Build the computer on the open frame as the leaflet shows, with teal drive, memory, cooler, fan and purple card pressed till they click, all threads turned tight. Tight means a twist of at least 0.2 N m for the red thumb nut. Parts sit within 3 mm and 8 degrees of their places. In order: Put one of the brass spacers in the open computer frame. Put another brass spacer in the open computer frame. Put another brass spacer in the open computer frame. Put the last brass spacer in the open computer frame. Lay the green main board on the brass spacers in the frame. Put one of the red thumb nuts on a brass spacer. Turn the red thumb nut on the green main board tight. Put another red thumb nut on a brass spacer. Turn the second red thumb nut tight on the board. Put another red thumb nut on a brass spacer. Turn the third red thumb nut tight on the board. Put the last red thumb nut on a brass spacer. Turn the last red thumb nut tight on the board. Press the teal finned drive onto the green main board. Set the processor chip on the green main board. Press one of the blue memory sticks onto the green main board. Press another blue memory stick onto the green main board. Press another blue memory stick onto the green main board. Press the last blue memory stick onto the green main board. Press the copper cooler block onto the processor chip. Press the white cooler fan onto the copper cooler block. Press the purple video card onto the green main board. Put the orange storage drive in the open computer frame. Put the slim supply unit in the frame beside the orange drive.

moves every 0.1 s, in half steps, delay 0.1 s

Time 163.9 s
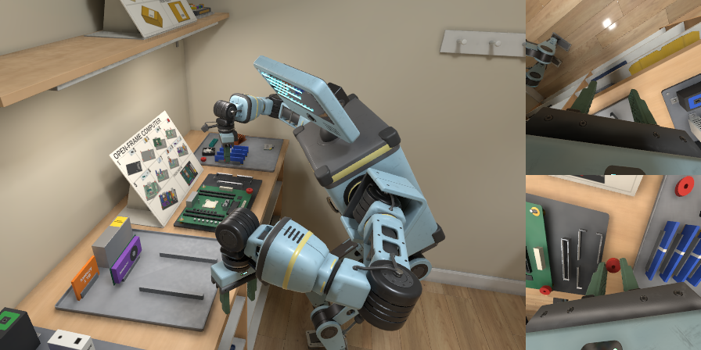C530 R464679590501600501473499596024e519637647 L489672399499600500418499442058e559630370

R437496391499464502500e408492418
R438498394499468502500
R444508404499476502500
R454522419499484502500
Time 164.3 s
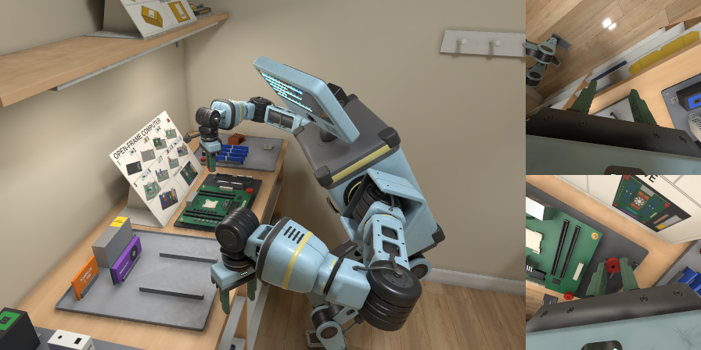C530 R450679567501600501449500586024e499635630 L489671399499600500418499442058e559630370

R472530452499492502500
R487532481
R497522496
hold
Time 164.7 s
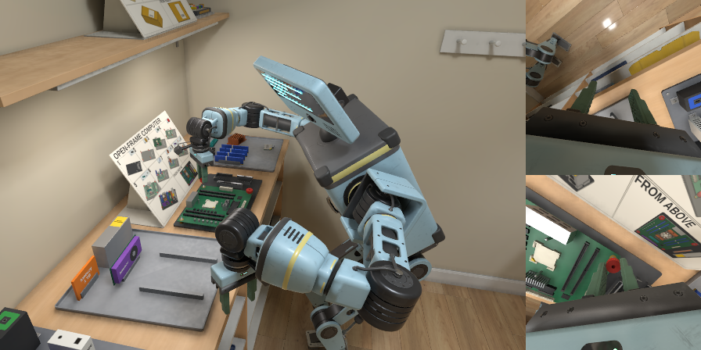C530 R445685558500600500445500583024e491638620 L489672399499600500418499442058e559631370

hold
hold
R499504502
R499508502
R500510500
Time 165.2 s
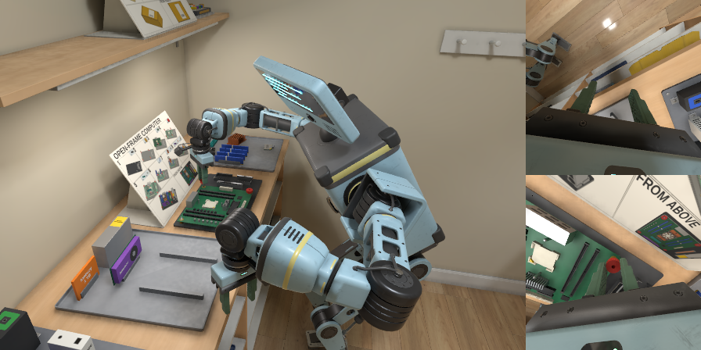C530 R445686558500600500445500583024e491638620 L489672399499600500418499442058e559631370

R500508500
R500508500
R500510500
hold
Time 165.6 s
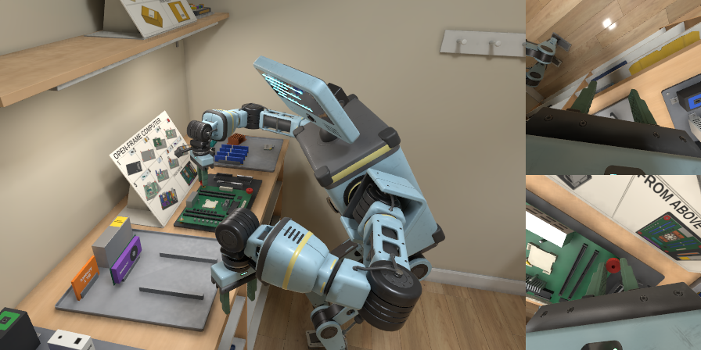C530 R445688558500600500445500583024e491639620 L489672399499600500418499442058e559631370

R500506500501508498500
R500500500500546500500
R500500500500590500500
R500500500500612500500e500496500
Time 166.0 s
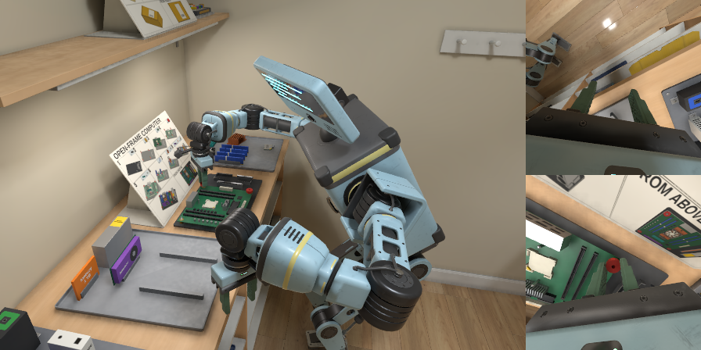C530 R445689558500600500457500590024e491640620 L489672399499600500418499442058e559631370

R500500500500614500500
R500500500500614500500
R500500500500614500500
R500500500500616500500e500496500
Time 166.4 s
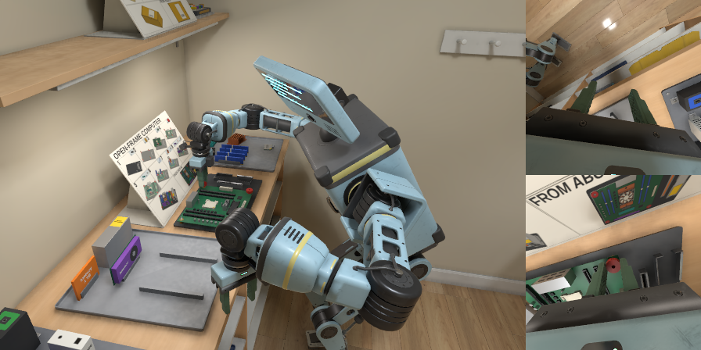C530 R445689558500600500547500588024e491640620 L489672399499600500418499442058e559631370

R500500500500616500500
R500500500500616500500
R500500500500616500500
R500500500500616500500
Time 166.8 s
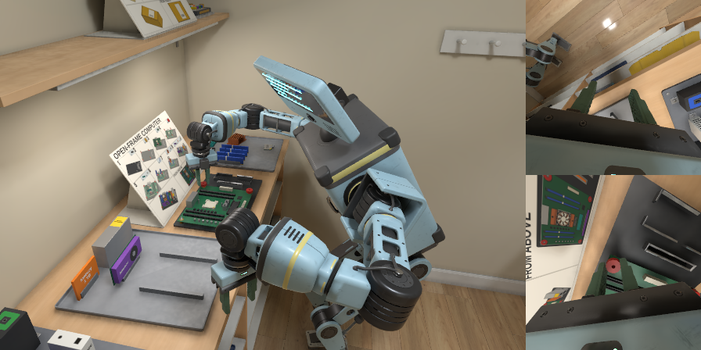C530 R445689558500600500598500521024e491640620 L489672399499600500418499442058e559630370

R498500499500614500500e500496500
R498500499500614500500
R498500499500616500500
R498500499500616500500
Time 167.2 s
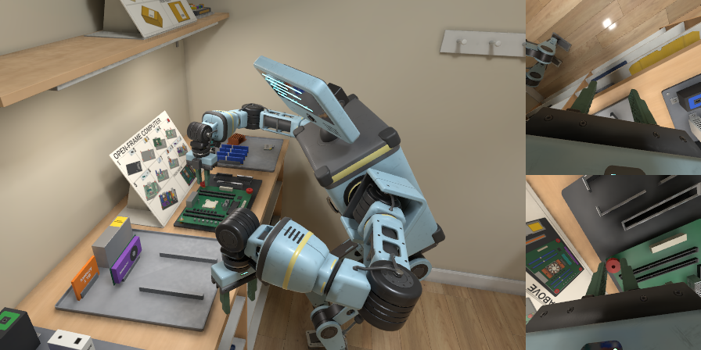C530 R445689558500600500587500450024e491640620 L489672399499600500418499442058e559631370

R498500499500616500500e500496500
R498500499500616500500
R498500499500616500500
R498500499500616500500
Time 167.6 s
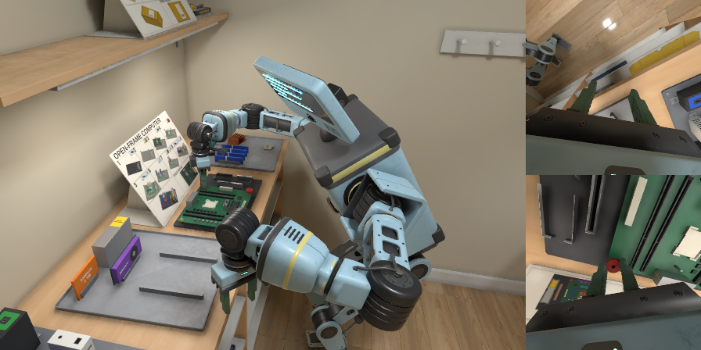C530 R445689558500600500508500400024e491640620 L489672399499600500418499442058e559631370

R498500499500616500500
R497500501500614500500e500496500
R497500501500614500500
R497500501500616500500
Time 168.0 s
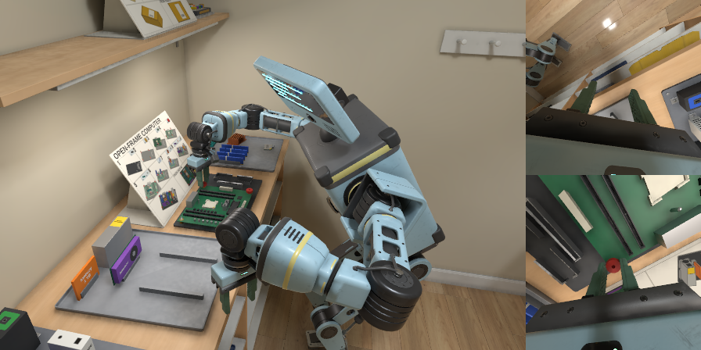C530 R445689558501600500438500422024e491640620 L489671399499600500418499442058e559631370

R497500501500616500500
R497500501500612500500
R497500501500578500500e500494500
R499500502500534500500
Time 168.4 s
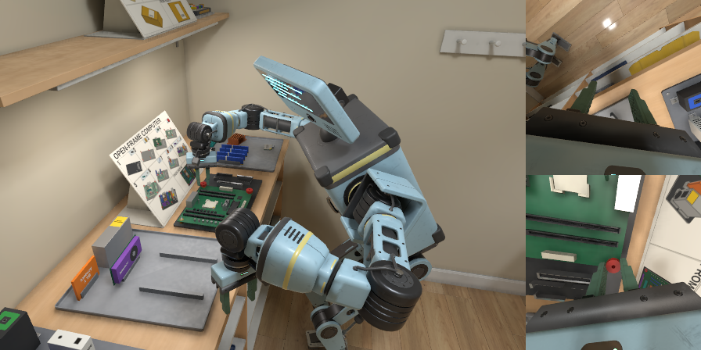C530 R445689558500600500400500494024e491640620 L489672399499600500418499442058e559631370

hold
hold
R499500502500500500510
hold
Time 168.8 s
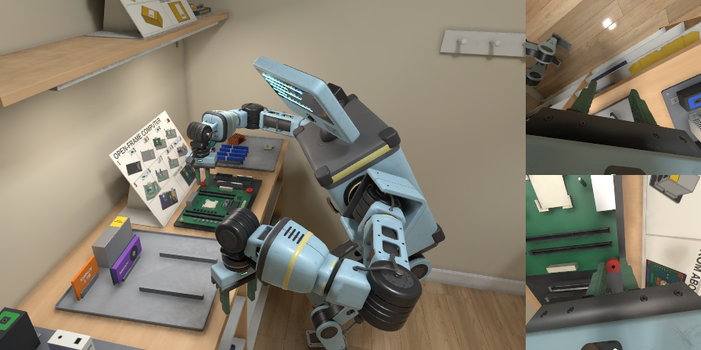C530 R445689558500600500400500509024e491639620 L489672399499600500418499442058e559631370

hold
hold
R500500500500496500500
R500500500500460500500
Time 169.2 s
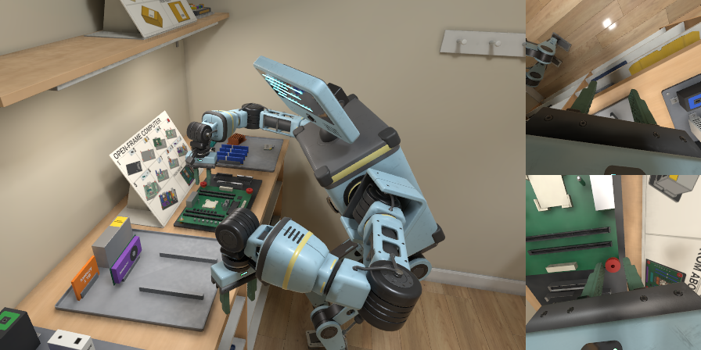C530 R445689558500600500400500509034e491639620 L489672399499600500418499442058e559631370

R500500500500416500500
R501500498500392500500
R501500498500386500500
R502500501500384500500e500496500
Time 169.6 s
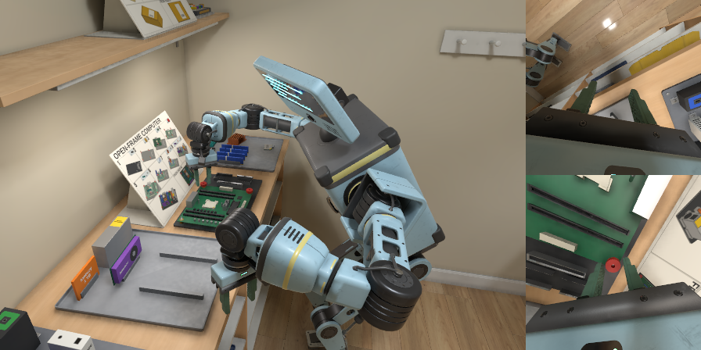C530 R445689558501600500413500450034e491640620 L489672399499600500418499442058e559631370

R500500500500384500500
R500500500499384502500
R500502500500384500500
R500500500500386500500
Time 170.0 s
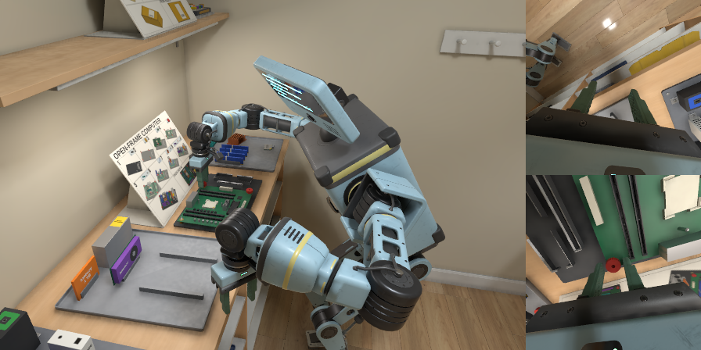C530 R445689558500600500482500402034e491640620 L489672399499600500418499442058e559630370

R500498500500386500500e500496500
R500500500499384502500
R500500500500384500500
R502500501500384500500
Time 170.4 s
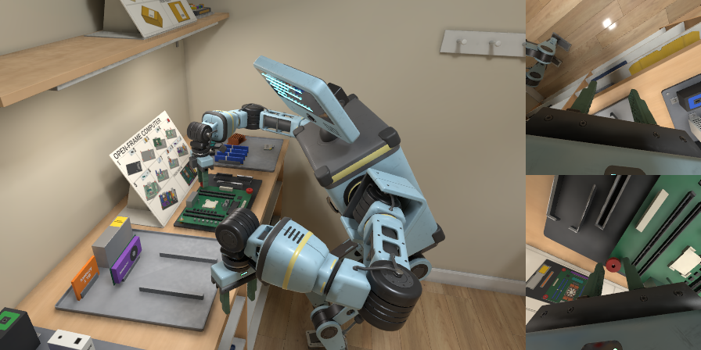C530 R445689558500600500562500421034e491640620 L489672399499600500418499442058e559630370

R500500500500384500500e503496504
R500500500500384500500
R500500500500386500500
R500500500500384500500
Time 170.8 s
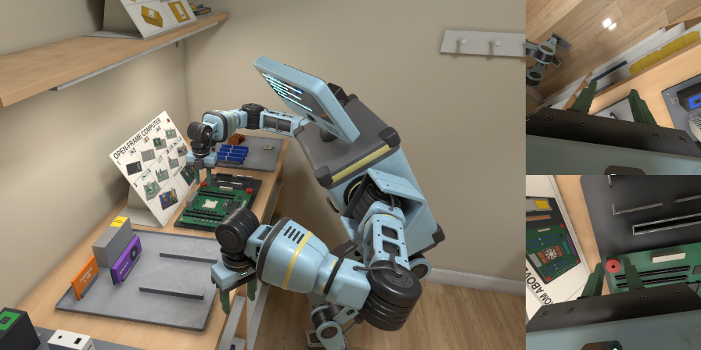C530 R445689558500600500600500506034e491640620 L489672399499600500418499442058e559630370

R500500500500384500500
R500500500500384500500e500494500
R500500500500386500500
R500498500500386500500
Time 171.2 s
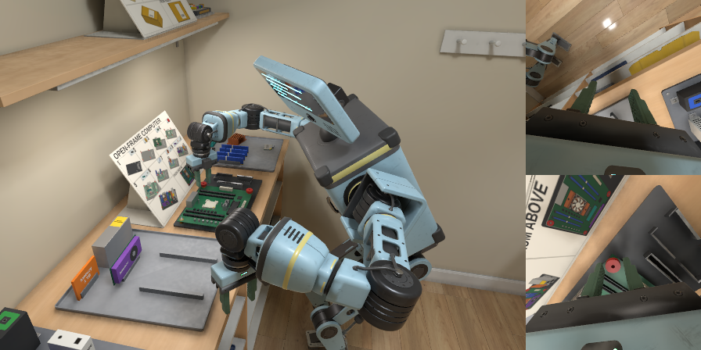C530 R445689558500600500569500573034e491640620 L489671399499600500418499442058e559630370

R500500500500384500500
R500500500500384500500
R499500502500386500500e500496500
R499500502500386500466
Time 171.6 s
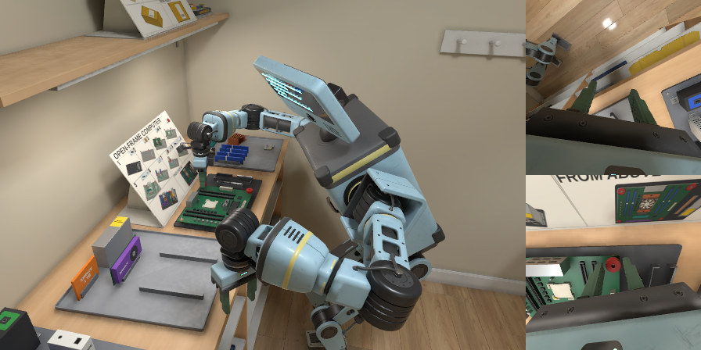C530 R445689558500600500490500600034e491640621 L489672399499600500418499442058e559630370

R500500500500414500500
R500502500500460500500
hold
hold
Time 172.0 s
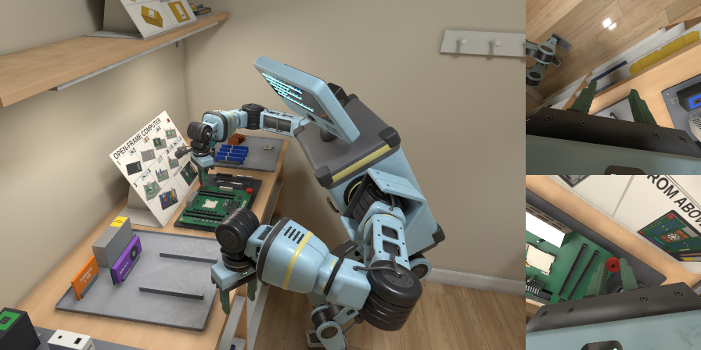C530 R445689558500600500444500583023e491640621 L489672399499600500418499442058e559630370

R500502500500530500500
R500502500501576498500
R499502502501604498500
R499502502500614500500e500496500
